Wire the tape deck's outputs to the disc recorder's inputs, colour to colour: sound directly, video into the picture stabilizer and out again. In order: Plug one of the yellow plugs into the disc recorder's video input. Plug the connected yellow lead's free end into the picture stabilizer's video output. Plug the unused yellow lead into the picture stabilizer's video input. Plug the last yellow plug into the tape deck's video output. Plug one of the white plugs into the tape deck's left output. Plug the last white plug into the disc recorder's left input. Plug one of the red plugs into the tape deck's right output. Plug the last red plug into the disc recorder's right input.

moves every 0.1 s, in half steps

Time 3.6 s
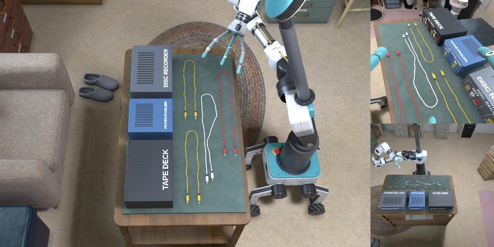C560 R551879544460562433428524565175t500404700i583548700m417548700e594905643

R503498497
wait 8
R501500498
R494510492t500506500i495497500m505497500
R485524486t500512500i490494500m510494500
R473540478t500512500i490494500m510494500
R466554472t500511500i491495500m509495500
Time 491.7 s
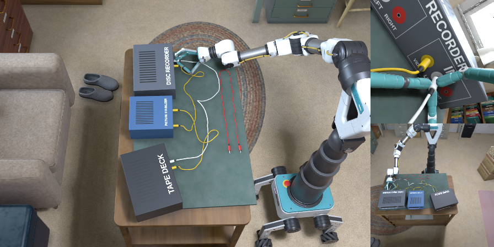C560 R495940593406533495479453585008t500492666i512507667m491505667e647882577

R485506496t500512492i482490490
R471506494
R471506494
hold
R487504494
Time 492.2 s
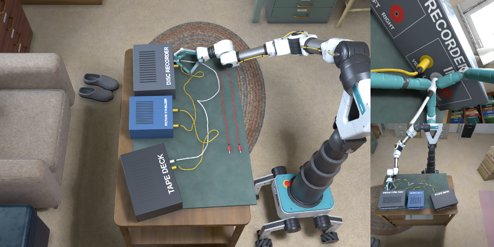C560 R493940593406533495479452585007t500492664i511507663m491503665e644881576

R495504495
R495504495
hold
hold
hold
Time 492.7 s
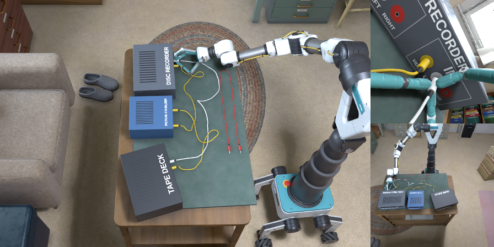C560 R494940593406533495479452585008t500492664i511507664m491503665e645882577

R500504494t500510495i485491495m514494493
R506504493t500509496i486492496m513495494
R508506494i487492496m512495494
R506508493t500508497
R504510495i488492495m511495494
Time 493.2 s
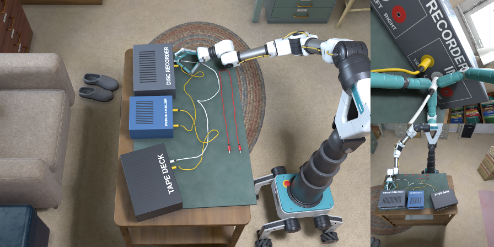C560 R494940593406533495479453585008t500492666i512507666m491504667e646882577

R502510494t500507496
Rt500507496i488492495m510495494
hold
R502510494i488492496
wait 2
R502506494t500510494i484490493m513492492
R502504494i483490492m514492491
R500500494
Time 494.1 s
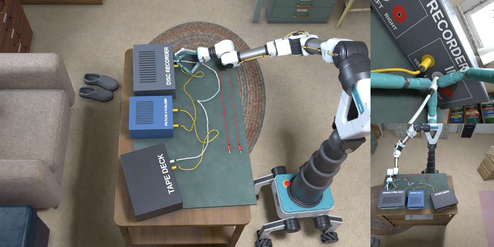C560 R494940593406533495479453585008t500493666i512508666m491505667e646882577

R497498495m515492491
R491496494
R485496494t500510493
R485496494
R487498494i484490493
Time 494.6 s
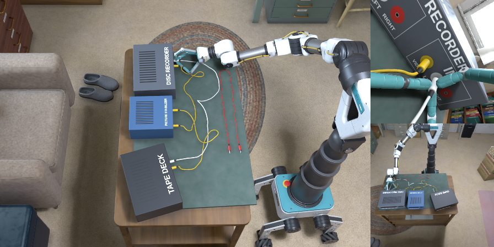C560 R494940593406533495479453585007t500493665i511507664m491504666e646882577

Rt500510495
hold
hold
R488498492
R486496492
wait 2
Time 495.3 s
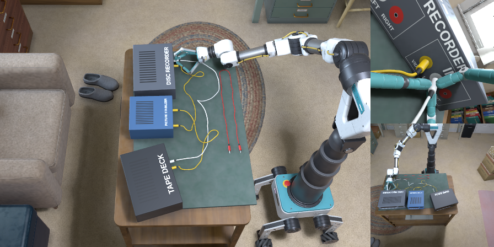C560 R493940593406533495479453585007t500492665i511507664m491503666e645882576

hold
R486498490
R487500488
hold
hold
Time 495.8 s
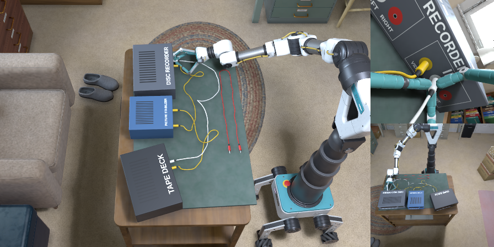C560 R492940592406533495479452585007t500492665i510508665m491504666e645882576

hold
hold
hold
hold
hold
R504500495
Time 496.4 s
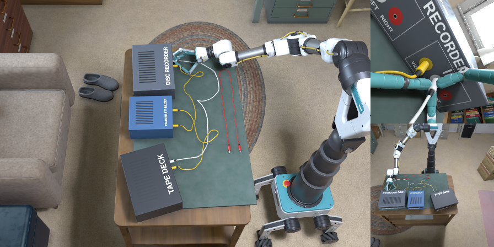C560 R492940592406533495479453585007t500493665i511508665m491504666e644882576

R509502498
R509502498
hold
hold
R507500498m515493491
R507498498t500506496i489492494m510495494
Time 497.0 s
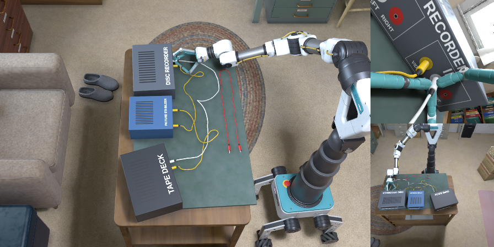C560 R492940592406533495479453585008t500492666i511508667m491504667e645882576

R507496496t500497500i497497498m501500498
R511496497t500491502i503501501m495504501
R524494496t500491502i504502501m494505501
R537488500501500498500i504502501m494504501
R546476500501500496500i502501500m497502500
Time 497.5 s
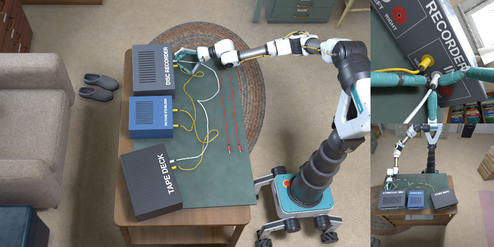C560 R495939593406534495478453585021t500483668i515509668m485509668e648882577

R548462499501498490500
R548438490503496480500m501500500
R551418479506492471500
R559422442513478468500
R568440402517464469500e518356592
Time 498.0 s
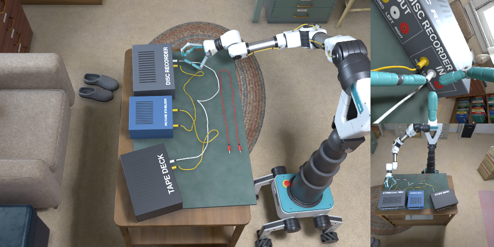C560 R505929590412547492469454583022t500482668i515509667m485509668e659875585

R574464367520450472500e501342587
R576478351521444477500e482340574
R578486343520440479500e466348557
R578488343520440479500
R578488345520440479500
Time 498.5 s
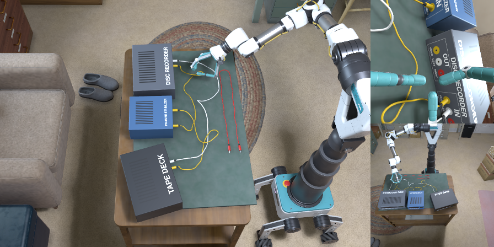C560 R520925560428563471434451558022t500482668i515509667m485509668e657847599

R578488345520440479500
R578488345520440479500
R579490341520440479500
R577490339522438479500
R575492338522438479500
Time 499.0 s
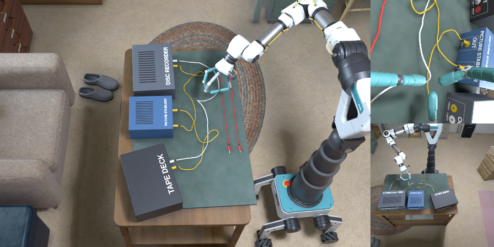C560 R537925528453577457412457518022t500482668i515509667m485509668e650843599

R571496339522440479500
R570504341520440479500
R568520342520442479500
R566536348520444481500
R560548363519450482500
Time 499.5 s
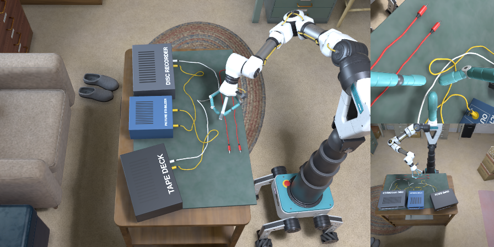C560 R553928496484588456408471475022t500482668i515509667m485509668e635863586

R553550382516456486500
R542542408513466489500
R531532434510476492500
R519518462
R510508480502494499500
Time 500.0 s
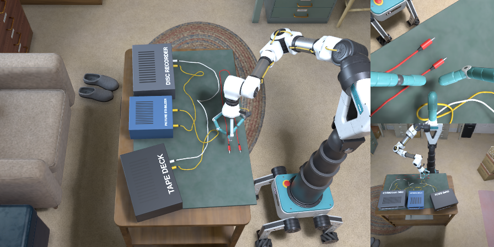C560 R561936479500593462414481452022t500482668i515509667m485509668e623874572

hold
hold
R502498499
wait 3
R502498501
hold
hold
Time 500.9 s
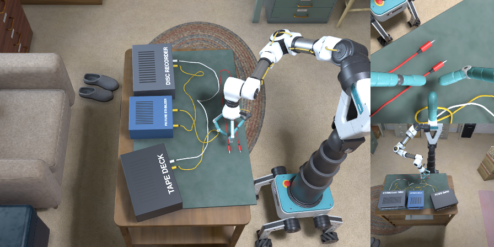C560 R562937478501593463415481451022t500482668i515509667m485509668e623875572

hold
R504510486
R505524472
R508540456500502500500
R507550450
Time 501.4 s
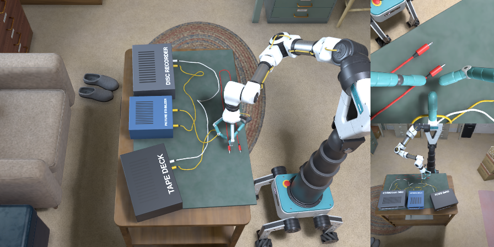C560 R562942473501593462415481451022t500482668i515509667m485509668e623877569

R507550460
R505546474500502500500
R504540486
R504536495t500501500m500499500
R503526497t500503498i497498498m503498498
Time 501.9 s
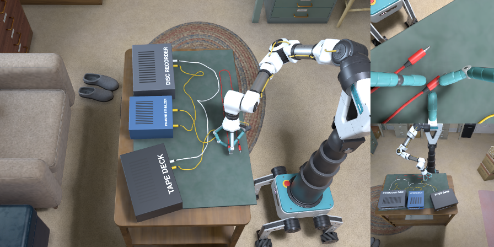C560 R563950469501593462414481452022t500483667i515509666m485509667e623882565

R502516494t500502500i498499501m502499500
Rt500504501i497498502m504498501
R504512495
Rt500503501
Rt500500501
Ri498498502m500500501
Rt500499500
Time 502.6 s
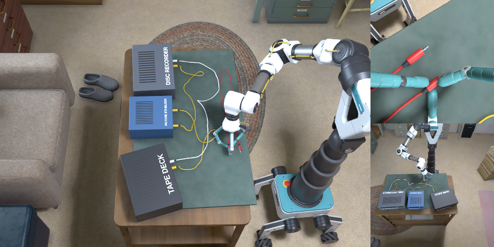C560 R562950469500593462414481452015t500487667i514508665m489506667e623883564

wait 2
Ri501501502
Rt500503499i498499501m503498499
Rt500505497i495497499m506496497
Rt500506497i493496499m508495497
hold
Rt500505498i497498502
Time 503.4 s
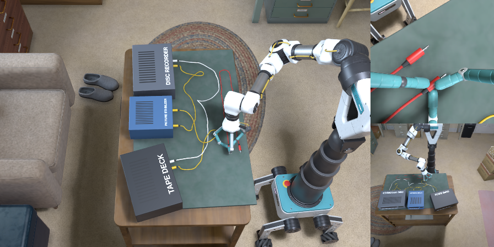C560 R562951469500593462414481452009t500489665i509506661m491506666e623883564

Ri500500504m506495497
hold
R505510495m506494497
hold
R505502495i502501505m505494497
R505484495t500504498i503502506m504494497
R505466495t500503498
R503444497i504502505
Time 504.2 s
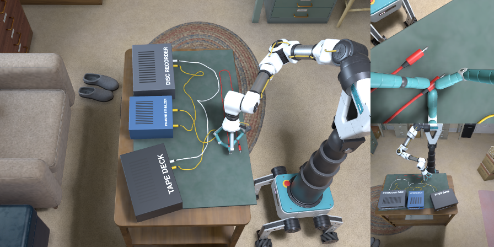C560 R563949468501593462414481452010t500489666i510506665m490506667e623882564

R495434496500504500500t500502499m503495497
R483432495500512500500t500502500m503496498
R465440492498522501500m503496497
R445450489497534503500t500502499
R428458484495546503500
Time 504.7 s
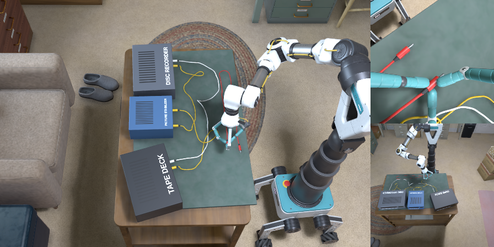C560 R557937468496592462410480462012t500488666i512507666m490505667e620880564

R414464483495554505500
R406466481495558505500
R402466479494560507500
R402466479494562507500
R402466478494562507500
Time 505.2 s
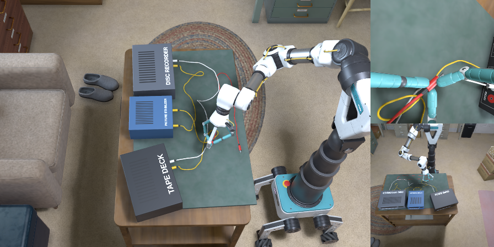C560 R537930464479591463403477500012t500488666i512507666m490505667e615884555

R402464478494562507500
R402464478494560507500t500502500i500500499m503497498
R402466478494560507500
R402466478494560507500e459502422
R405466476494560507500t500501499i501500500m502498498e458496420
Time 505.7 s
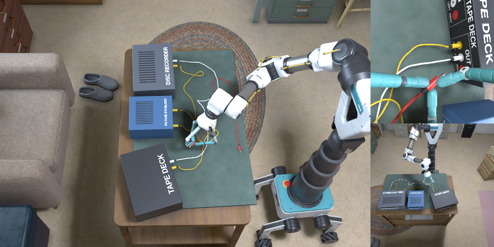C560 R515924461461588472413475542012t500488667i512507666m490506667e608886540

R409468477495556505500t500502499m502497498
R423472479495548505500i499499500m503497498
R438478483496538505500
R461484489499526504500m502497498
R479488494
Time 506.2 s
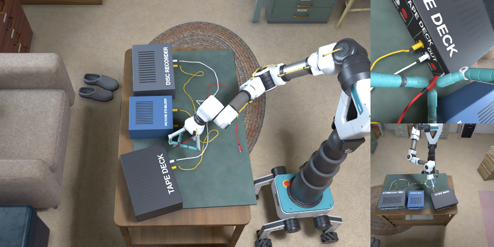C560 R499919458452586483431475568012t500488667i512507665m490506667e600885526

R492494498499506502500
hold
hold
hold
R489504493
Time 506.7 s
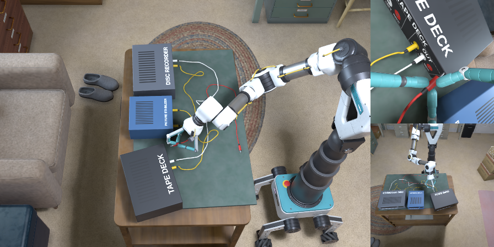C560 R498918458451586484433475570012t500488667i512507665m490506667e600885525

R474510489
R455518482
R446522479
R453524483
R468526487
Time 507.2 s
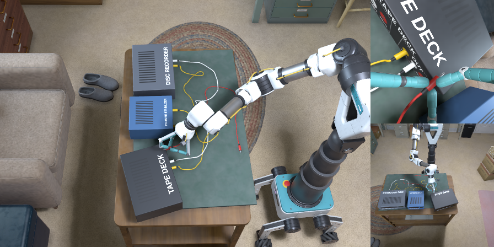C560 R489923455451586485433475570012t500488667i512507665m490506667e596882519

R483524493
R495524496
R499516498
hold
hold
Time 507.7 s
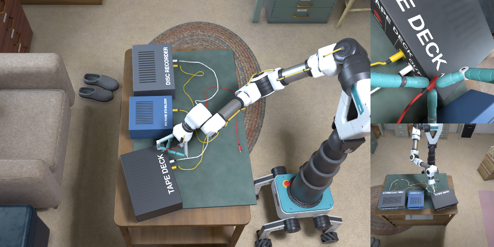C560 R487926455451586484433474570012t500488667i512507665m490506666e596882517

Rt500503498i499499499m503496498
hold
hold
hold
Ri499500501m503495498
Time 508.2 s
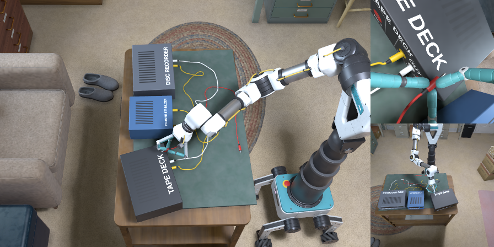C560 R487926454451586484433474570011t500488666i511506663m490506666e596882517

R502506499498502508500t500501500m502498499
R503510497494502521500t500500501i500500501m501500500e529528529
R505514497491502535500t500499500i501500500m499500500
R505516497489500541500i502501500m498500500
R505514495488500536500
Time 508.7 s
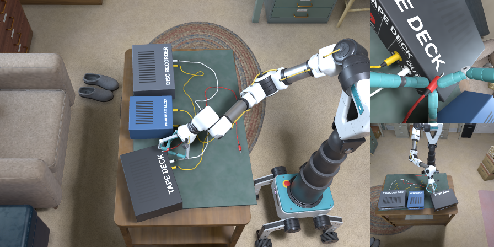C560 R486926454436575481439466572015t500487666i514508662m489507666e602888522

R505510495491498526500
R507506498495500519500t500503501i504502505m503498501
R504504499496500515500i504502505
R504502499497500512500t500499501i503501504m499500501
Rt500500499i496498500m501499498
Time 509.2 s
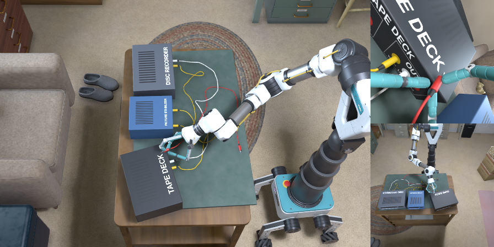C560 R486927454428566478443462573016t500489667i520511667m490505667e609893525

Rt500501498i494497498m502499497
Rt500503498i494496498m504498498
R504494499499500504500i495497499
R506482500498500508500t500502500i495497499m504498499
R516474502496500514500t500502499i494497498m504498498
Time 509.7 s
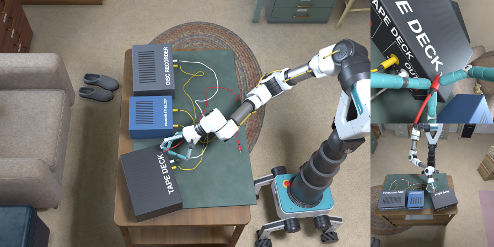C560 R486925454426563477444461573010t500491665i515508666m492504666e610894526

R528472505495500517500t500504499i493497498m506497497
R548484513494500523500t500505498i494497498m506497497
R571506521490500528500t500505498m507496497e596546545
R574538524489500532500t500505498i495496498e615554533
R555572519489500532500t500506497i493496497m507495496e615556502
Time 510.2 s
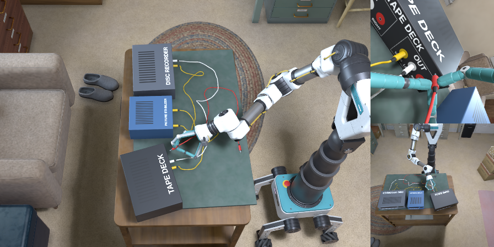C560 R496925457416548474452456576006t500493665i513507666m494503666e624901532

R530590510493500527500i492495496m508495496e599550471
R516586502494500521500t500507496i491495495m509494495e575542454
R509562498t500505497i492495496m507495496
R507534498498500508500t500504498i494497497m505496497
R504514499
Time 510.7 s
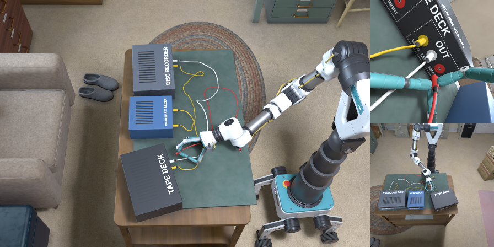C560 R498938458411537473457454577006t500494665i513507666m494503666e639909526

Rt500505498i492496496m507496496
hold
hold
R495498496499504504500
R491498495498508508500
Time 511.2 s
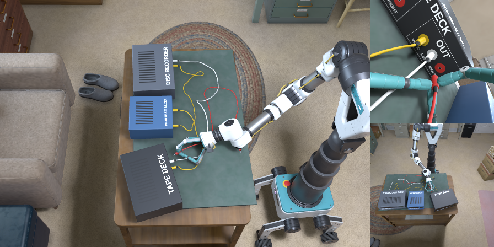C560 R498938458410535473458453578006t500494665i513507666m494503666e640909524

R485498494497512512500
R483498493496516514500
R481496495494516515500
R483502493494516513500e527508385
R485502494494516513500e519500399
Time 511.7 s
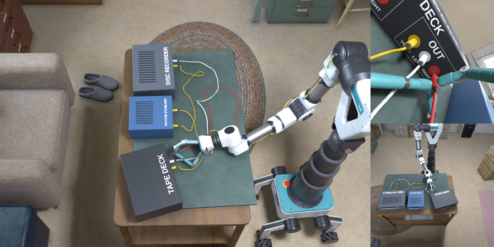C560 R493937458405526482471453583006t500494665i513507666m494503666e645912506

R490506491497514510500e509496420
R494506492498508506500e504496449
R501514496499504502500e502498476
Re504502495
R504524509
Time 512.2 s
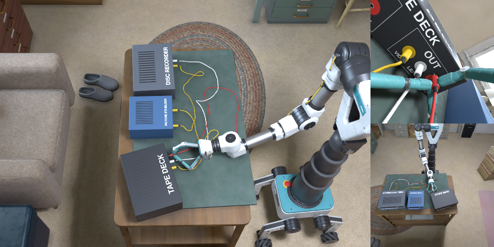C560 R492935455403521486478454586006t500494665i513507666m494503666e646911494

hold
hold
R506524522504496493500e511504507
R510522525505492491500e515506514
R515514523505488489500e507506552
